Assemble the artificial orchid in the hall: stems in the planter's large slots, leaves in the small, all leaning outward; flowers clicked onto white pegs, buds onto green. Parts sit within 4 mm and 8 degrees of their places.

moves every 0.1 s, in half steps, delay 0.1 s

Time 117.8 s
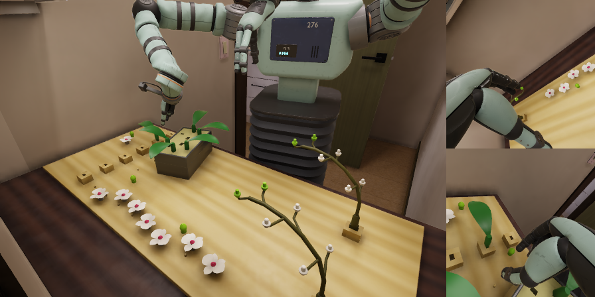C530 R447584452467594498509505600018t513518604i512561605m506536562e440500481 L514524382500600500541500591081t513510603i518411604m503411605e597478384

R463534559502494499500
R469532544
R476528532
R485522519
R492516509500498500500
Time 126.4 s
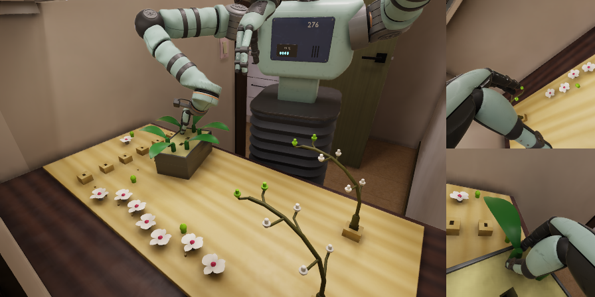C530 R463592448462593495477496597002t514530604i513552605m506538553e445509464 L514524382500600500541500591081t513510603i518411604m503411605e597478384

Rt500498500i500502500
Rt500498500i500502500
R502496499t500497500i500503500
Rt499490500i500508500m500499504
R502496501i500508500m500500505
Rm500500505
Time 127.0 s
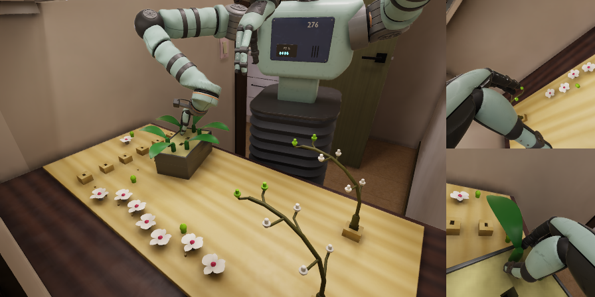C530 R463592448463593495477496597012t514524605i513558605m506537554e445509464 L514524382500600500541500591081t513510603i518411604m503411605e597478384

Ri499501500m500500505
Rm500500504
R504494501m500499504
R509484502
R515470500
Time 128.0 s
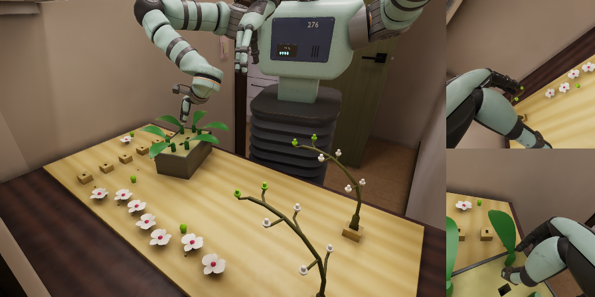C530 R464579441463593495477496597017t513519605i512561605m506536562e447500462 L514524382500600500541500591081t513510603i518411604m503411605e597478384

R455480417
R453484418
R452486418
R450486419
R450488421
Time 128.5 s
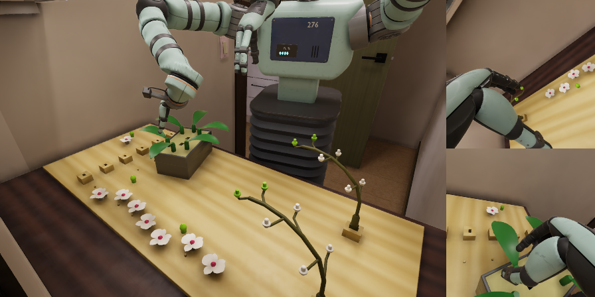C530 R451575418463593496478496597017t513519605i512561605m506536562e451499455 L514524382500600500541500591081t513510603i518411604m503411605e597478384

R453490430
R457490437
R465492450
R472494460
R482494472
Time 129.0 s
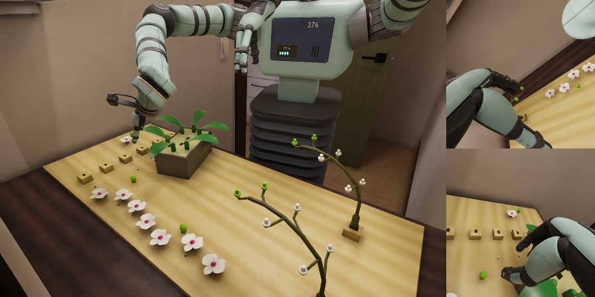C530 R439573400463593496478496597017t513519605i512561605m506536562e457505447 L514524382500600500541500591081t513510603i518411604m503411605e597478384

R489494484
hold
R500496500
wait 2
B500500499
B500500490
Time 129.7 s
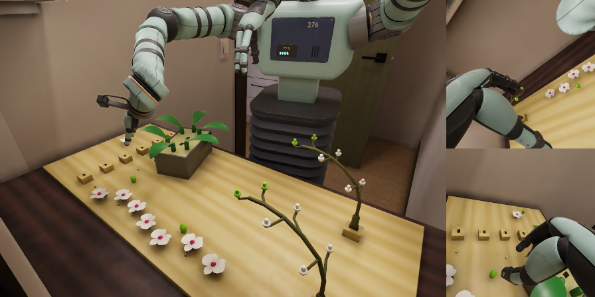C530 R437573397463593495477496597017t513519605i512561605m506536562e459508444 L514524382500600500541500591081t513510603i518411604m503411605e597478384

B499500473
B497500456
B497500445
B497500442
B497499447
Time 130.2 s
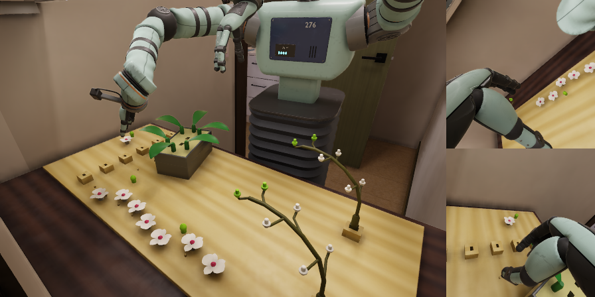C530 R428573414462593499489496599017t513519605i512561605m506536562e456508459 L503524390500600500551500586081t513510603i518411604m503411605e585478383

B497499459
B499500477
hold
hold
R504496499
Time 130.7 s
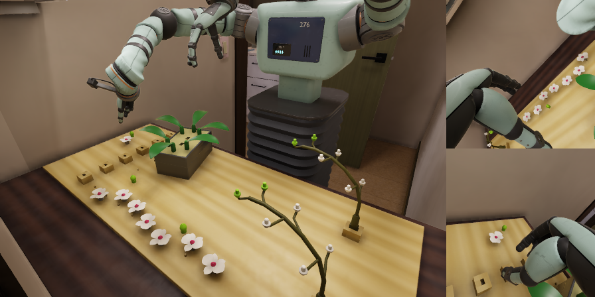C530 R420573434463593504501497600017t513519605i512561605m506536562e454508474 L492524401500600500562500579081t513510603i518411604m503411605e572478383

hold
hold
hold
hold
Li501500500m501500500
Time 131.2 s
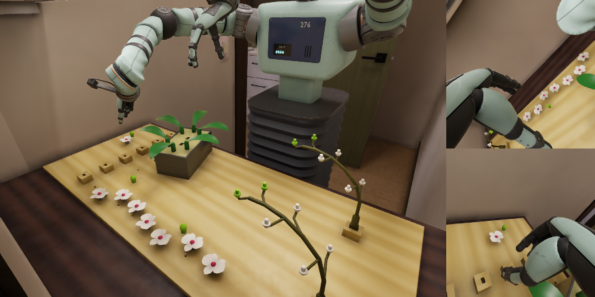C530 R420573434462593504501496600017t513519605i512561605m506536562e454508474 L492524401500600500562500579081t513510603i518411604m503411605e573478383

Li502500500
Lm502500500
hold
hold
hold
hold
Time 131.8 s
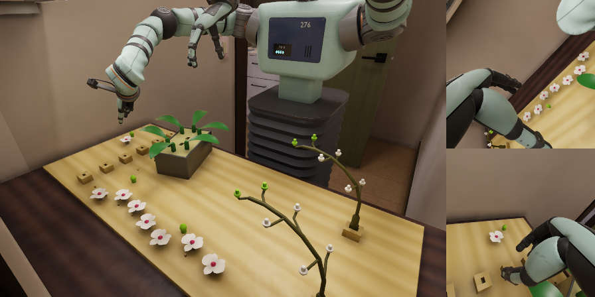C530 R420573434462593504501496600017t513519605i512561605m506536562e454508474 L492524401500600500562500579081t513510603i520411604m505411605e573478383

hold
Le492538488
Le484574480
Le479586483
Le475588493
Le475588499
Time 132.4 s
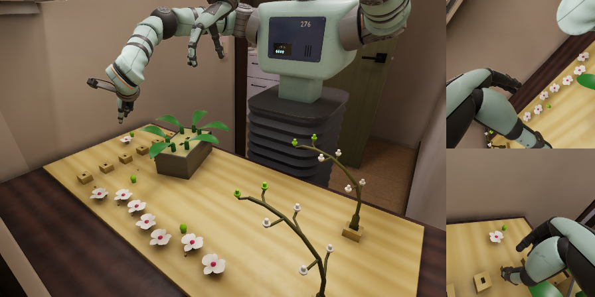C530 R420573434462593504501496600017t513519605i512561605m506536562e454508474 L492524401500600500562500579081t513510603i520411604m506411605e570490380

Le475580507
Le483558507
hold
hold
L514498490503502503500t500499500i500503501m500501500
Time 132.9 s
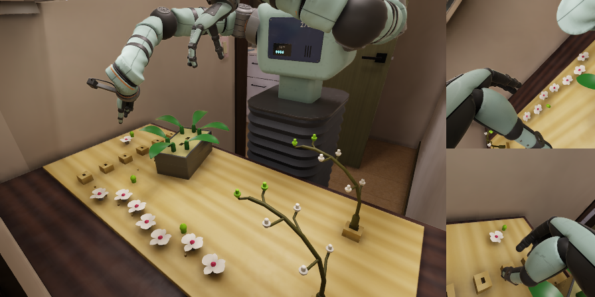C530 R420573434462593504501496600017t513519605i512561605m506536562e454508474 L492524401500600500562500579081t513510603i520411604m506411605e565506380

L529500477507502509500t500494501i500509501m500507500
L544504458512502513500t500489501i500514501m500512500e553554466
L555508438517504516500t500485501i500512500m500512500
L561514424520504519500t500487500i500510500m500512500
L564518417522504519500t500488500i500511500m500512500e588592479
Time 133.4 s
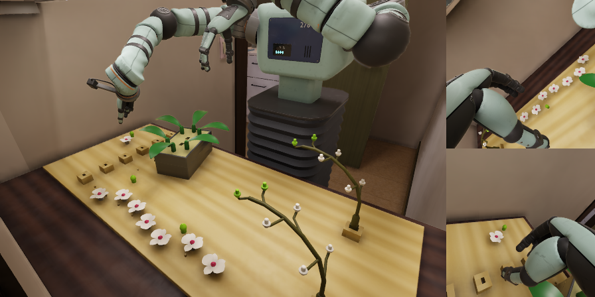C530 R420573434463593504501496600017t513519605i512561605m506536562e453508474 L500526392491599509564499577065t513500605i520424606m505421605e577516373

L563524413520502517500t500495500i500505500m500511500e583590493
L560526412518500518500t500494500i500504500m500505500e579580500
L556530413517498516500t500496500i500503500m500504500e571570507
L554534414517496514500t500496500e560562512
L552536412514494513500t500495499i500503499m500504499e551552517
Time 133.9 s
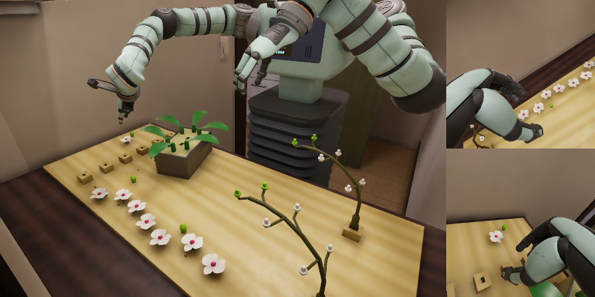C530 R420573434462593504501496600017t513519605i512561605m506536562e453508474 L516533368474593528565495576042t513488605i520433606m505433605e600538371

L552540412512492511500t500499500i500501500m500501500e543546519
L551542417509490510500e535540519
L547546418507490509500e526534518
L545550418504488507500e520530517
L544554421502486506500
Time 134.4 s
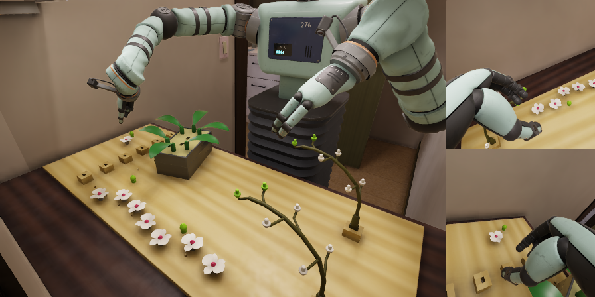C530 R420573434462593504501496600017t513519605i512561605m506536562e454508474 L529544344462585536560493580038t513486604i520435606m505436605e612550376

L541558426501484504500
L538562429499482504500
L534566430497482503500
L531570433494480502500
L528576440492478500500
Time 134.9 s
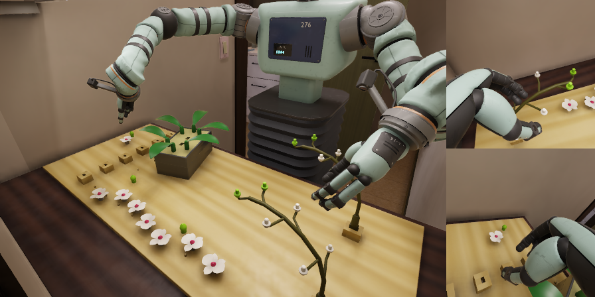C530 R420573434462593504501496600017t513519605i512561605m506536562e454508474 L540562323453583531548495587038t513486605i520435606m505436605e616557380

L524578445490478501500
L516580454492482500500
L508578464494488500500
L498568478
L490554488498498499500
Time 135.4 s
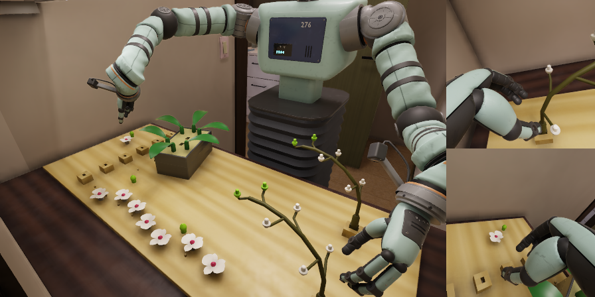C530 R420573434462593504501496600017t513519605i512561605m506536562e454508474 L546584307449584518533501594038t513486605i520435606m505436605e615562384

L487536498
L488520503
L493508506
hold
hold
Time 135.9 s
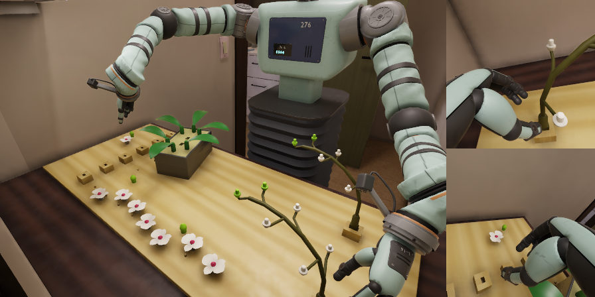C530 R420573434462593504501496600017t513519605i512561605m506536562e454508474 L544594306449584516532501595038t513486605i520435606m505436605e611562385

hold
hold
hold
L501492504
hold
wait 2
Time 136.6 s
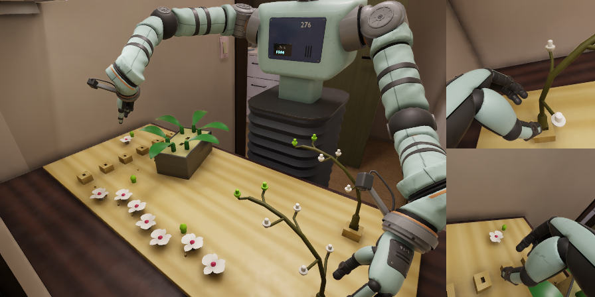C530 R420573434462593504501496600017t513519605i512561605m506536562e454508474 L544594306449584516532501595038t513486605i520435606m505436605e611563385

L495506506498500501500
L490518509
L484528511
L480532510499500498500
L481526507
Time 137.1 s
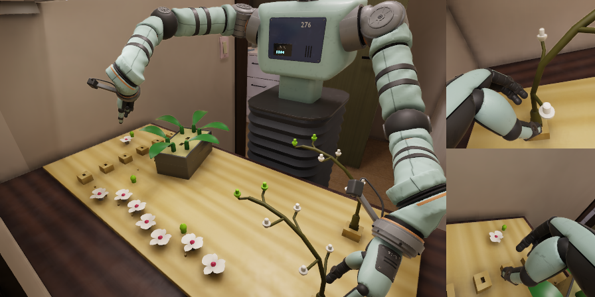C530 R420573434462593504501496600017t513519605i512561605m506536562e454508474 L541599307449584516532502595038t513486605i520435606m505436605e610564386

L489516505
hold
L501498504
Lt500497500i500503500m500503500
Lt500495500i500505500m500505500
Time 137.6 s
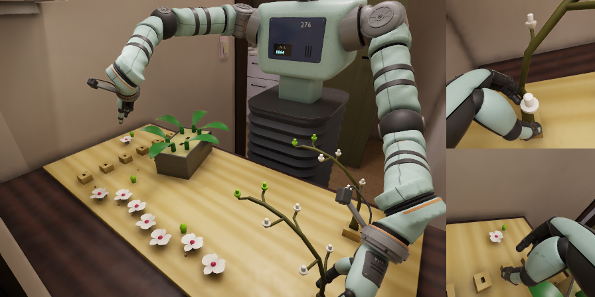C530 R420573434462593504501496600017t513519605i512561605m506536562e454508474 L539603308450585516532502595038t513486605i520436606m505436605e607564386

Li500506500m500505500
Lt500495500i500506500m500505500
Lt500496500i500506500m500505500
Lt500496500i500506500m500505500
Lt500495500i500506500m500505500
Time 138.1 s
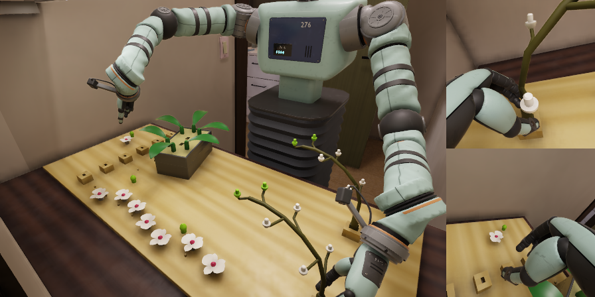C530 R420573434462593504501496600017t513519605i512561605m506536562e454508474 L539603308450585516532502595024t513480605i520444606m505443605e607564386

Lt500495500i500506500m500505500
Lt500495500i500506500m500505500
Lt500495500i500506500m500505500
Lt500495500i500506500m500505500
Lt500499499i500503499m500501499
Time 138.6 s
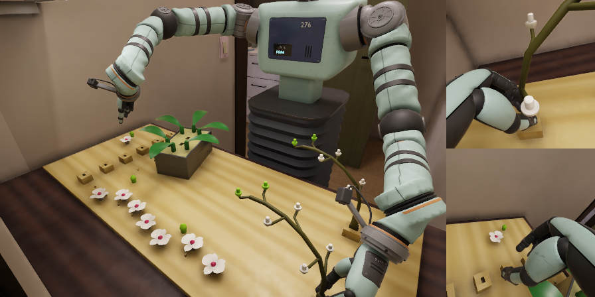C530 R420573434462593504501496600017t513519605i512561605m506536562e454508474 L539603308450585516532502595011t513474605i520452606m505450606e607564386

Lt500494498i499503498m500503498
Lt501488496i499505497m500505497
Lt501485495i499506497m499506497
L501490502
L501482502
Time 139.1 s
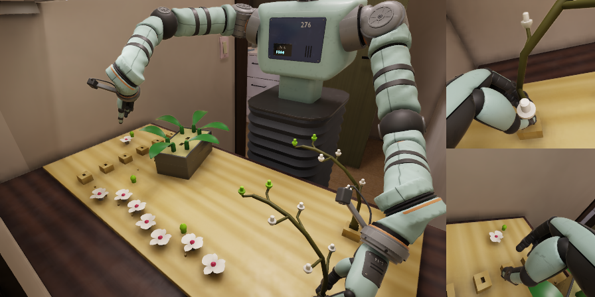C530 R420573434462593504501496600017t513519605i512561605m506536562e454508474 L539602308450585516532502595007t513472604i520454605m505451605e607564386

L501474504
L501470504m500507497
L501468504
L499468502
L499478502
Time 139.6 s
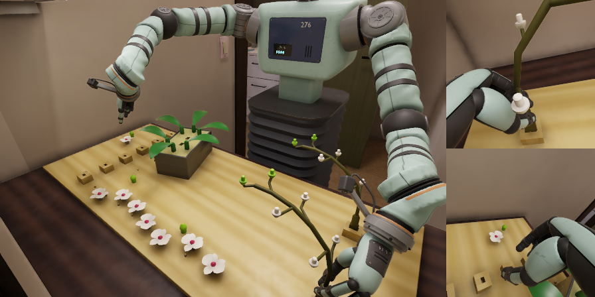C530 R420573434462593504501496600017t513519605i512561605m506536562e454508474 L539596308450585515532502595007t513472604i520455605m505450605e608564386

hold
hold
hold
L498482509499504502500
L494466516498506501500
L487456533498510501500
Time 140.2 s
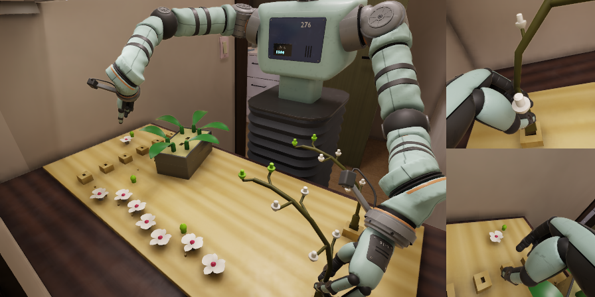C530 R420573433462593504501496600017t513519605i512561605m506536562e454508474 L539593308449585516534503594007t513472604i520455605m505450605e609563385

L479448552499514502500e501512512
L472444568497518505500
L466444578497520505500
L464448585499520502500
L463452588499522502500
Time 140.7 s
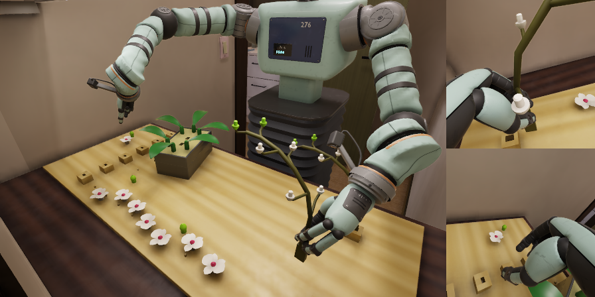C530 R420573434462593504501496600017t513519605i512561605m506536562e454508474 L532580323450584520546506589007t513472604i520455605m505450605e611567389

L461456588499522502500
L459460589499522502500
L459462591499524502500
L458466591499524502500
L458468591498522501500e473504508
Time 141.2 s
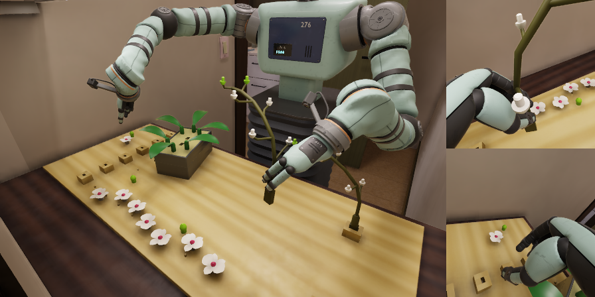C530 R420573434462593504501496600017t513519605i512561605m506536562e454508474 L522570347453584528562509578007t513472604i520455605m505450605e610569391

L456470594498524501500
L456476592498524501500
L456480592498524501500
L456482592498524501500
L454484592498524501500e455498511
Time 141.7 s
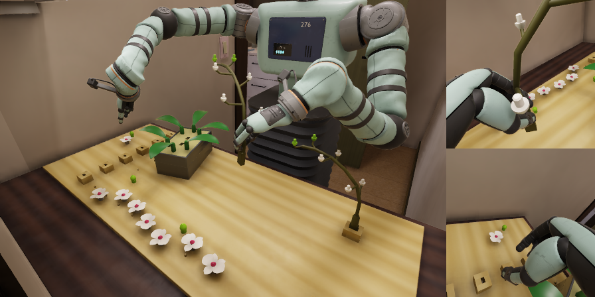C530 R420573434462593504501496600017t513519605i512561605m506536562e454508474 L510563372460585535577511563007t513472604i520455605m505450605e603570393

L454488592499524498500e450498514
L452490593499524498500e449496512
L451496591499524498500e450494514
L451500589498524499500e450492514
L451502589498524499500e456480500
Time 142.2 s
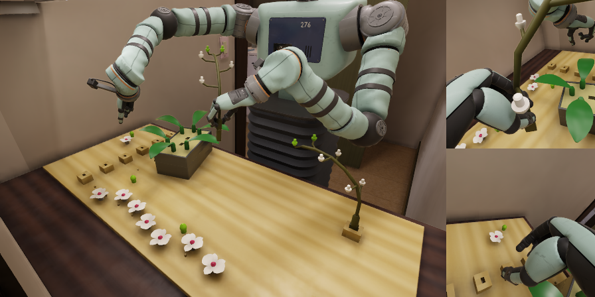C530 R420573434462593504501496600017t513519605i512561605m506536562e454508474 L496561397470586541589510544007t513472604i520455605m505450605e590569396

L450508587499526498500e461470486
L451514585499526498500e460458478
L451518585499526496500e456450477
L448524581501524496500e449446483
L450532579501524498500e445446491
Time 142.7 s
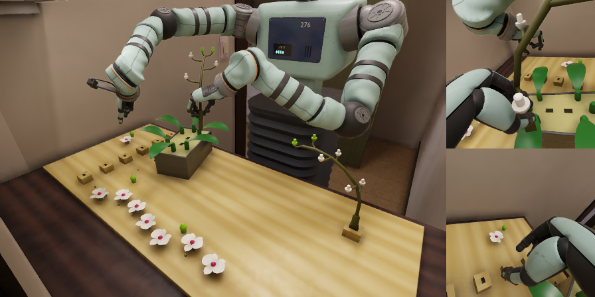C530 R420573434462593504501496600017t513519605i512561605m506536562e454508474 L482565421483588545598508520007t513472604i520455605m505450605e578560394

L453536570501524498500e448460507
L458538558501522498500e450480529
L468540542499518498500
L481536528499514498500
L492528515500508500500
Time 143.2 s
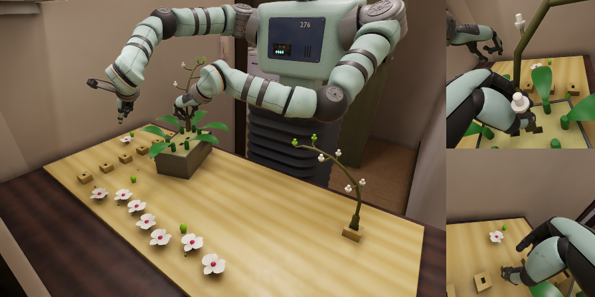C530 R420573434463593504501496600017t513519605i512561605m506536562e454508474 L470576439497588548600504499007t513472604i520455605m505450605e565552397

L497518505501504502500
L502508499
L504502499500500500500
hold
hold
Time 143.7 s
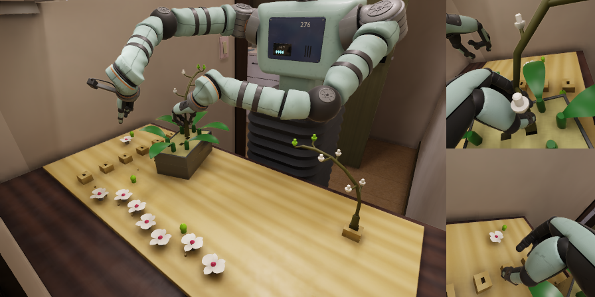C530 R420573434462593504501496600017t513519605i512561605m506536562e454508474 L468581441499588548600504495007t513472604i520455605m505450605e563553401

hold
hold
L504496499
L506496498
hold
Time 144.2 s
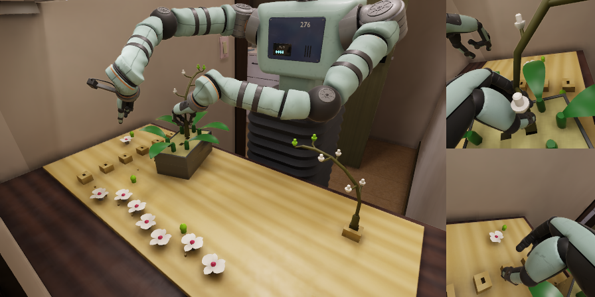C530 R420573434463593504501496600017t513519605i512561605m506536562e454508474 L468581441499588548600504495007t513472604i520455605m505450605e563553400

hold
hold
L504498501499500498500
L506498500499500496500
L504502499
L500504500
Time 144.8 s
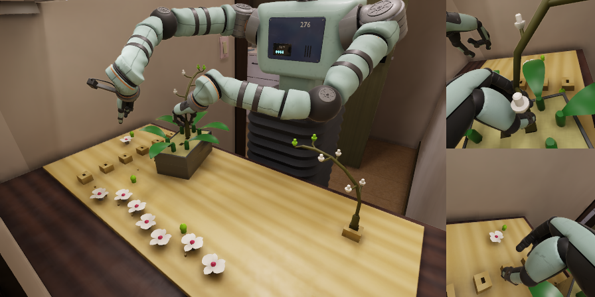C530 R420573434463593504501496600017t513519605i512561605m506536562e454508474 L469581440501588548600502495007t513472604i520455605m505450605e563553400

L498504501
L500506500
L502508501
L504510501
hold
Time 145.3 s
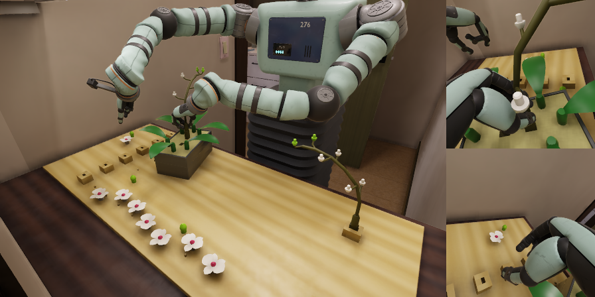C530 R420573434463593504501496600017t513519605i512561605m506536562e454508474 L468584440501588547600502495006t513472604i520455605m505450605e563553401

hold
hold
L502510501
L502518501
L504524499
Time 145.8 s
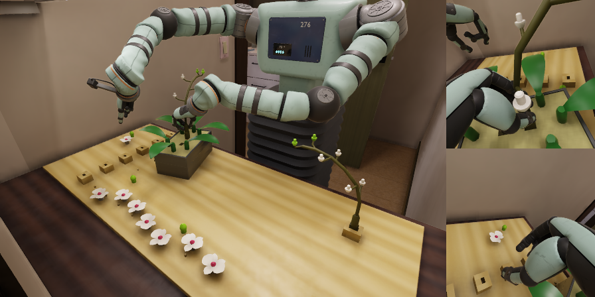C530 R420573434463593504501496600017t513519605i512561605m506536562e454508474 L468585440501588547600502495006t514472604i520455605m505450605e563554402

L504526499
L504520501
L502514501
hold
hold
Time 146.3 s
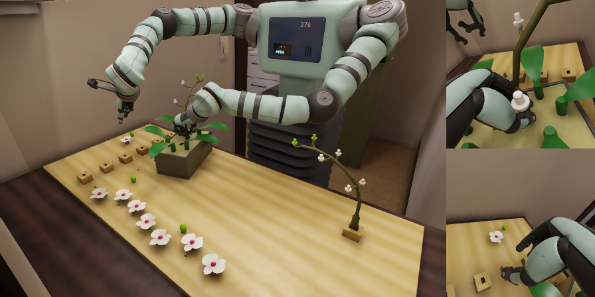C530 R420573434462593504501496600017t513519605i512561605m506536562e454508474 L468590440501588548600502495006t514471604i520455605m505451605e563556403

L504502501
hold
Lt500491498i498504499m500506498
L504500501t500497499i499501499m500502499
L504498501t500501500i500499500m500499500
L502498501t500501500i501499500m500499500
Lt500502500i501498500m500498500
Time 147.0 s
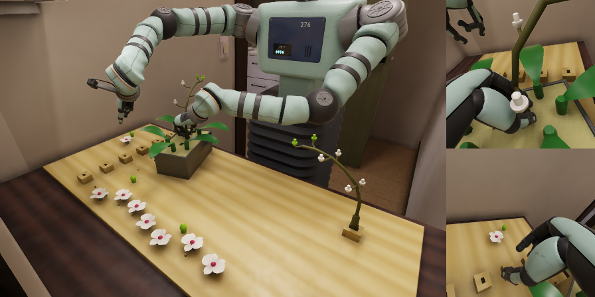C530 R420573434463593504501496600017t513519605i512561605m506536562e454508474 L468591440501588547600502495008t514472604i520454605m505450605e563556403

L504496501t500502500i500497500m500498500
Lt500506500i500492500m500494500
Lt500511500i500485500m500489500
Lt499511500i500486500m500489500
Lt499507500
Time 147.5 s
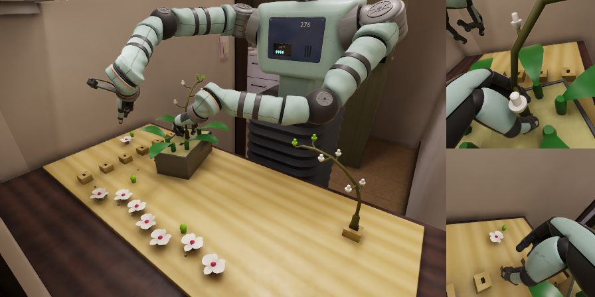C530 R420573434462593504501496600017t513519605i512561605m506536562e454508474 L468591440501588547600502495026t514481604i521443605m505441605e563556403

Li499495500
hold
L502494499i500499501
L502482493
L504468484
